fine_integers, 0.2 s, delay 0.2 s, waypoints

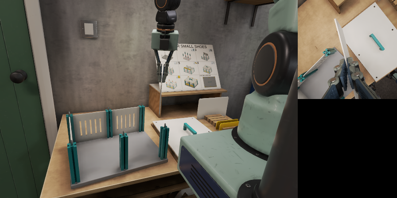R 497 37 300, 20 -8 -98, -41 -91 -1, 3. Base. Camera -166 328 453, 89 -32 -33, -32 -95 4
49693,3710,29988,30185,-6442,3257,293,0,0,0

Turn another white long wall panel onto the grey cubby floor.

45932,17698,31481,31297,-285,3222,1,5,31,2
